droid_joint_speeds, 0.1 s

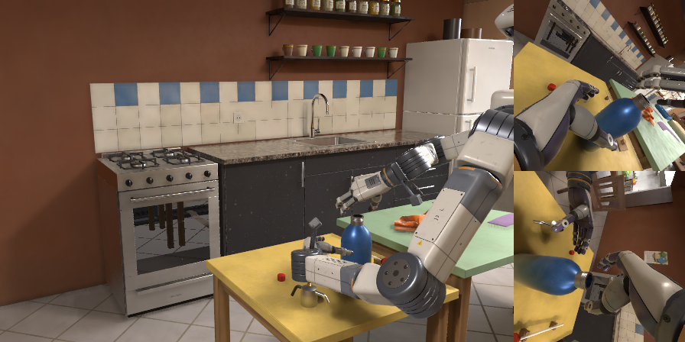R joints 69 14 -91 119 15 -96 33, 479 33 261, 52 -42 -74, 62 78 0, 77, tips 15 3 124, 23 94 125, 6 96 124, -10 41 61, -22 40 55. L joints 14 39 -30 84 127 -48 -12, 499 127 166, -27 -94 -21, -96 27 0, 96, tips 15 12 123, 21 -105 124, 4 -106 125, -13 -107 121, -28 -104 102. Torso joints 762. Base. Camera -151 1212 641, 64 -74 -20, -76 -65 -1

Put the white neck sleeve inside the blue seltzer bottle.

[0.11, 0.51, 0.30, -0.23, 0.81, 1.09, -0.51, 0.21, 0.000, 0.000, 0.000, 0.000, 0.000, 0.000, 0.000, 0.000, 0.000, 0.000, 0.000, 0.000, 0.003, -0.004, 0.010, -0.01, -0.01, 0.01, -0.03, 0.01, -0.02, -0.04, 0.00, 0.000, 0.000, 0.000, 0.000, 0.000, 0.000, 0.000, 0.000, 0.000, 0.000, 0.000, 0.000, 0.000, 0.000, 0.000, 0.011, 0.000, 0.000, 0.00]
